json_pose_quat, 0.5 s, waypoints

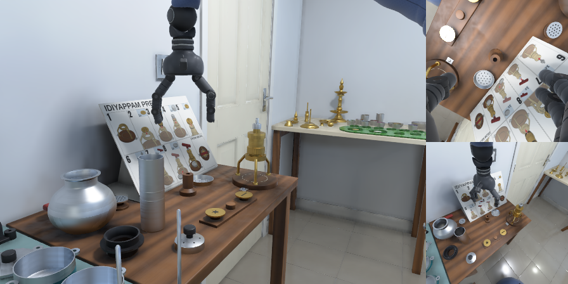R 771 -121 235, 0 -3 -100, 80 60 -2, 123, tips 0 -73 177, 15 72 178, -15 73 178. Base. Camera 183 575 355, 56 -80 -21, -82 -58 1
{"arm": {"position": [0.771, -0.121, 0.235], "rotation": [0.007, 0.445, 0.895, -0.012], "gripper": 0.123, "thumb": [0.000, -0.073, 0.177], "index": [0.015, 0.072, 0.178], "middle": [-0.015, 0.073, 0.178]}, "base": [0.000, 0.000, 0.000]}

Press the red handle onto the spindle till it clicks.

{"arm": {"position": [0.854, 0.055, 0.191], "rotation": [0.024, 0.192, 0.981, -0.005], "gripper": 0.124, "index": [0.015, 0.073, 0.178]}}
